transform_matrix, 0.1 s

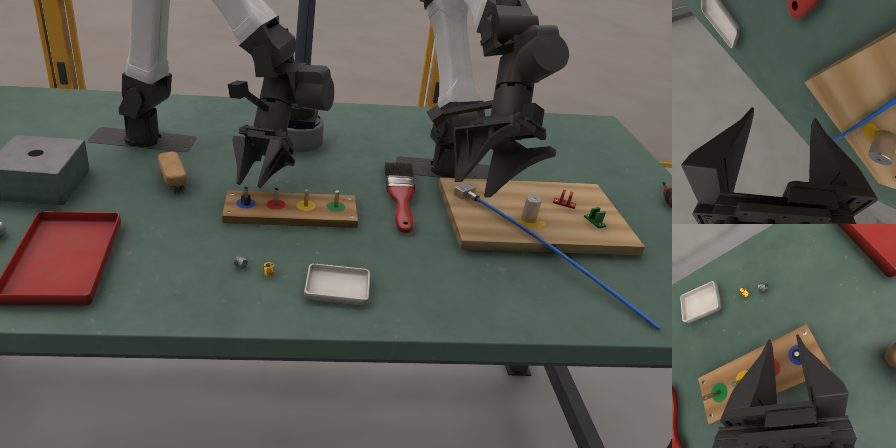R 289 -44 69, 69 -8 -71, -17 -98 -5, 32. L 301 306 110, 69 -10 -72, -44 73 -52, 75. Camera 1151 122 576, -83 -2 -56, -7 99 7
right matrix: 0.700 -0.165 0.694 0.289 -0.153 -0.985 -0.081 -0.044 0.697 -0.049 -0.715 0.069; gripper: 0.032
left matrix: -0.572 -0.445 0.689 0.301 -0.681 0.726 -0.096 0.306 -0.457 -0.524 -0.718 0.110; gripper: 0.075

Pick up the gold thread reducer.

right matrix: 0.694 -0.253 0.674 0.322 -0.223 -0.966 -0.134 -0.028 0.684 -0.057 -0.727 0.089
left matrix: -0.572 -0.445 0.689 0.301 -0.681 0.726 -0.096 0.306 -0.457 -0.524 -0.719 0.109
